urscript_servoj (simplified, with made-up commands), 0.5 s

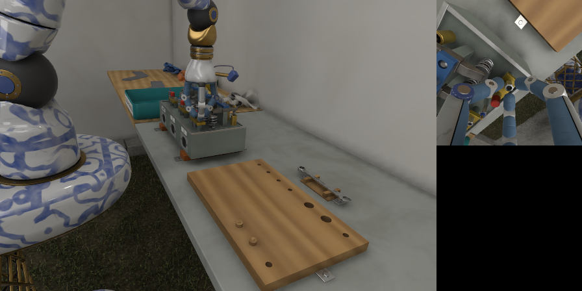R joints 16 19 34 117 -13 48 -165, 439 99 124, 0 2 -100, -98 -19 0, 18, tips 0 -17 147, 15 9 146, -15 9 146. Torso joints 515. Base. Camera 163 -577 354, 41 82 -41, 90 -43 4
servoj([0.2752, 0.3273, 0.5989, 2.0357, -0.2194, 0.8378, -2.8857])
rq_move(222)
set_thumb([0.000, -0.017, 0.147])
set_index([0.015, 0.009, 0.146])
set_middle([-0.015, 0.009, 0.146])
set_torso([0.515])
set_base([0.000, 0.000, 0.0000])

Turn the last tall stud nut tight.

servoj([0.2637, 0.3285, 0.5866, 2.0370, -0.2175, 0.8327, -2.8368])
rq_move(241)
set_thumb([0.000, -0.010, 0.147])
set_index([0.011, 0.007, 0.146])
set_middle([-0.010, 0.006, 0.146])
set_base([0.000, 0.000, 0.0002])
